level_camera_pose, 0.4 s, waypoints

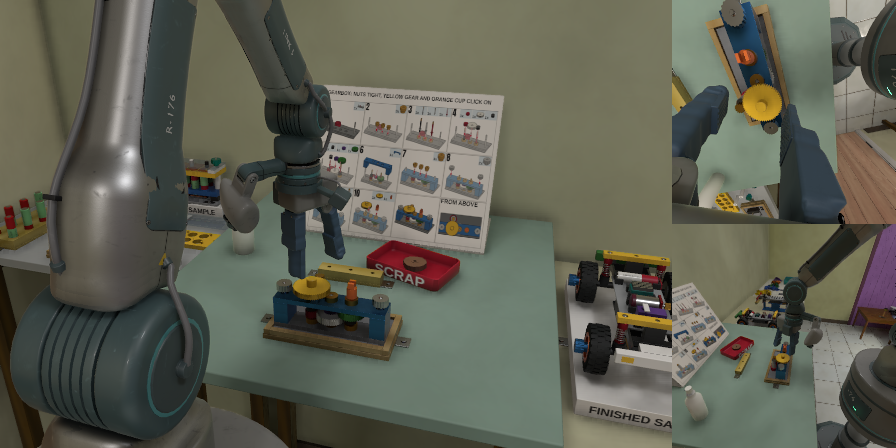R -57 442 830, -2 100 -2, -73 -2 -68, 65. Base. Camera 579, 0 40 91, 100 0 0
R486611458498600498427498432065 B500500500

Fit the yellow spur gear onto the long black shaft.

R484595456498600499427498432065
